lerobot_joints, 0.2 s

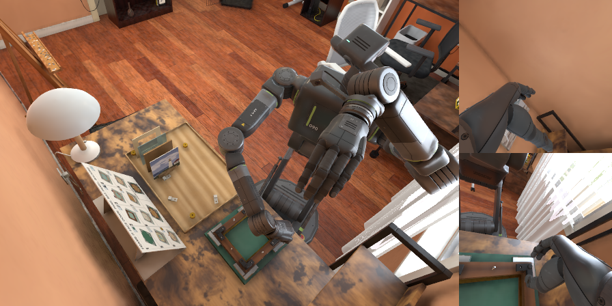R joints 75 9 -93 66 115 -73 -86, 417 50 87, 0 0 -100, -71 71 0, 39, tips 15 19 124, 24 71 125, 6 75 125, -10 40 66, -21 39 59. L joints 124 13 -67 72 49 -88 51, 569 40 710, 59 0 -81, -81 0 -59, 96, tips 15 12 123, 21 -106 124, 4 -106 125, -13 -107 122, -28 -104 102. Torso joints 320. Base. Camera 893 35 1145, -53 -27 -81, -56 82 8
{"right_j1.pos": 74.8, "right_j2.pos": 9.3, "right_j3.pos": -92.9, "right_j4.pos": 66.3, "right_j5.pos": 115.1, "right_j6.pos": -72.6, "right_j7.pos": -86.2, "right_grip.pos": 40, "right_thumb_x.pos": 15.0, "right_thumb_y.pos": 19.3, "right_thumb_z.pos": 124.4, "right_index_x.pos": 23.7, "right_index_y.pos": 71.3, "right_index_z.pos": 125.5, "right_middle_x.pos": 6.0, "right_middle_y.pos": 74.8, "right_middle_z.pos": 125.2, "right_ring_x.pos": -9.6, "right_ring_y.pos": 40.0, "right_ring_z.pos": 66.0, "right_little_x.pos": -21.3, "right_little_y.pos": 38.9, "right_little_z.pos": 59.2, "left_j1.pos": 123.9, "left_j2.pos": 13.0, "left_j3.pos": -66.5, "left_j4.pos": 71.6, "left_j5.pos": 49.2, "left_j6.pos": -87.8, "left_j7.pos": 50.9, "left_grip.pos": 100, "left_thumb_x.pos": 15.0, "left_thumb_y.pos": 12.0, "left_thumb_z.pos": 123.1, "left_index_x.pos": 21.1, "left_index_y.pos": -105.7, "left_index_z.pos": 124.2, "left_middle_x.pos": 4.0, "left_middle_y.pos": -106.2, "left_middle_z.pos": 125.3, "left_ring_x.pos": -12.6, "left_ring_y.pos": -106.9, "left_ring_z.pos": 121.5, "left_little_x.pos": -28.2, "left_little_y.pos": -104.4, "left_little_z.pos": 102.2, "t1.pos": 320.3, "forward.pos": 0.0, "left.pos": 0.0, "turn_left.pos": 0.0}

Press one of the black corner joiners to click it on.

{"right_j1.pos": 74.3, "right_j2.pos": 12.5, "right_j3.pos": -92.6, "right_j4.pos": 71.1, "right_j5.pos": 113.0, "right_j6.pos": -65.7, "right_j7.pos": -76.4, "right_grip.pos": 36, "right_thumb_x.pos": 15.0, "right_thumb_y.pos": 21.8, "right_thumb_z.pos": 124.4, "right_index_x.pos": 23.7, "right_index_y.pos": 68.9, "right_index_z.pos": 125.5, "right_middle_x.pos": 6.0, "right_middle_y.pos": 71.2, "right_middle_z.pos": 125.2, "right_ring_x.pos": -9.6, "right_ring_y.pos": 40.0, "right_ring_z.pos": 66.0, "right_little_x.pos": -21.1, "right_little_y.pos": 38.8, "right_little_z.pos": 58.6, "left_j1.pos": 123.9, "left_j2.pos": 13.1, "left_j3.pos": -66.6, "left_j4.pos": 71.6, "left_j5.pos": 49.2, "left_j6.pos": -87.8, "left_j7.pos": 51.0, "left_grip.pos": 100, "left_thumb_x.pos": 15.0, "left_thumb_y.pos": 12.0, "left_thumb_z.pos": 123.1, "left_index_x.pos": 21.1, "left_index_y.pos": -105.6, "left_index_z.pos": 124.2, "left_middle_x.pos": 4.0, "left_middle_y.pos": -106.2, "left_middle_z.pos": 125.3, "left_ring_x.pos": -12.6, "left_ring_y.pos": -106.9, "left_ring_z.pos": 121.5, "left_little_x.pos": -28.2, "left_little_y.pos": -104.4, "left_little_z.pos": 102.2, "t1.pos": 320.4, "forward.pos": -0.2, "left.pos": -0.1, "turn_left.pos": 0.0}
